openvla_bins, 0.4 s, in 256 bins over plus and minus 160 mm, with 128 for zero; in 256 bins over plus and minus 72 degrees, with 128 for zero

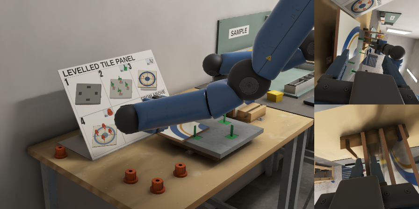R 300 -28 1487, 48 48 73, -73 -24 64, 20. L 26 26 1202, 45 -5 89, 18 -97 -15, 78. Base. Camera 579, 0 -94 -34

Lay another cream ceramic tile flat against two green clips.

128 127 128 128 128 128 8 128 128 128 128 128 128 211 128 128 128
